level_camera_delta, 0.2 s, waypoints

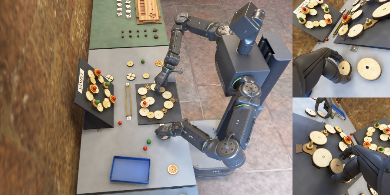R 102 1210 983, 0 100 0, -71 0 -71, 57, tips 13 4 104, 20 74 105, 5 74 105, -8 34 50, -18 34 45. L 104 1246 668, 0 100 0, 90 0 -43, 44, tips 13 -9 105, 20 -65 105, 5 -65 105, -8 -34 55, -18 -32 50. Base. Camera 1259, 0 80 60, 100 -1 0

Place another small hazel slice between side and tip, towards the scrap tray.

R476484547500502500502t500499500i500501500m500501500r500500502l501500502 L500498499500500500483t501487499i500504499m500504499r500500498l501499498 B500500500
